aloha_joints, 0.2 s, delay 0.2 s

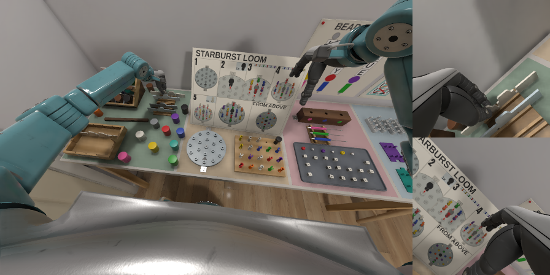R joints 65 42 -35 123 49 -108 50, 495 -222 260, 0 0 -100, 100 0 0, 96, tips 15 -12 123, 21 106 124, 4 106 125. L joints 65 34 -59 64 45 -54 28, 668 290 43, 0 0 -100, -100 0 0, 0, tips 15 -40 124, 21 -53 126, 4 -54 125. Torso joints 294. Base. Camera 139 8 532, 49 6 -87, 11 -99 0
[1.141, 0.598, -1.036, 1.113, 0.789, -0.945, 0.496, 0.00, 0.015, -0.040, 0.124, 0.021, -0.053, 0.126, 0.004, -0.054, 0.125, 1.137, 0.734, -0.619, 2.147, 0.849, -1.887, 0.870, 1.00, 0.015, -0.012, 0.123, 0.021, 0.106, 0.124, 0.004, 0.106, 0.125, 0.294, 0.000, 0.000, 0.000]

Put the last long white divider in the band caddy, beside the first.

[1.224, 0.712, -1.026, 1.298, 0.862, -1.097, 0.523, 0.00, 0.015, -0.043, 0.123, 0.021, -0.049, 0.125, 0.005, -0.054, 0.125, 1.138, 0.733, -0.619, 2.148, 0.849, -1.888, 0.871, 1.00, 0.015, -0.012, 0.123, 0.021, 0.106, 0.124, 0.004, 0.106, 0.125, 0.294, 0.000, 0.000, 0.000]
